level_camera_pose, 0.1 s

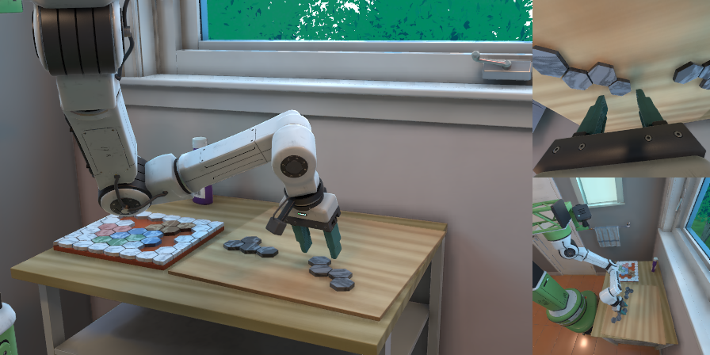R 92 452 1127, 23 90 37, -85 0 53, 52. Base. Camera 496, -1 27 96, 100 2 0
R523613532523590537415500553052 B500500500

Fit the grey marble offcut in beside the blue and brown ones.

R523615532
